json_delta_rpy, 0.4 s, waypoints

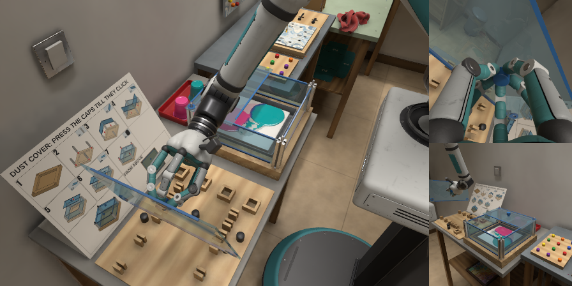R 487 380 250, -1 93 -37, 98 -6 -19, 19, tips 0 -16 146, 18 -5 147, 11 16 146, -10 14 146, -16 -5 146. Base. Camera 238 626 777, 33 -59 -73, -87 -49 0

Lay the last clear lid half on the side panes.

{"arm": {"position": {"x": -8.6, "y": -81.8, "z": 41.6}, "rotation": {"roll": -11.6, "pitch": 11.6, "yaw": -6.2}, "grip": 0.03, "thumb": {"thumb_x": 0.0, "thumb_y": 23.9, "thumb_z": -15.9}, "index": {"index_x": -34.9, "index_y": 11.0, "index_z": -26.9}, "middle": {"middle_x": -19.0, "middle_y": -28.9, "middle_z": -24.9}, "ring": {"ring_x": 20.9, "ring_y": -26.9, "ring_z": -25.8}, "little": {"little_x": 29.9, "little_y": 10.8, "little_z": -22.9}}, "base": {"forward": 0.0, "left": 0.2, "turn_left": 0.0}}
